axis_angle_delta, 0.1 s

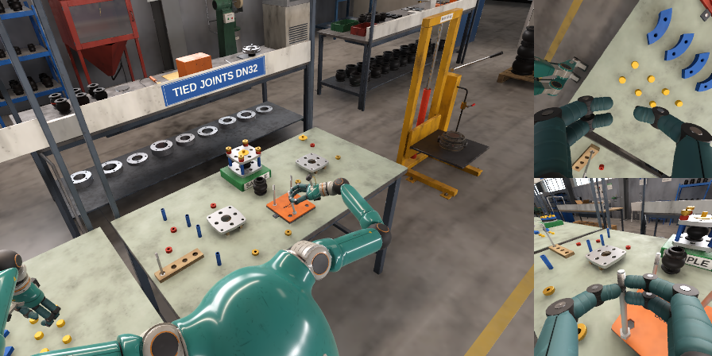R 448 -541 137, 75 57 -33, 61 -79 -1, 3, tips 0 -11 130, 12 9 131, -12 9 130. L 423 439 228, 1 -1 -100, 81 59 0, 24, tips 0 22 129, 12 -20 130, -12 -20 131. Base. Camera -482 305 1111, 65 -51 -57, -64 -77 -5

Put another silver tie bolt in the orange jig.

right position: 1.0 -5.3 -0.7; rotation: -0.19 0.20 -0.96 5.2; gripper: 0.0; thumb: 0.0 0.5 -0.3; index: 0.0 -0.5 -0.3; middle: 0.0 -0.4 -0.3
left position: 0.0 0.0 0.0; gripper: 2.5; thumb: 0.0 0.0 0.0; index: 0.0 0.0 0.0; middle: 0.0 0.0 0.0
base: 0.0 0.0 0.0
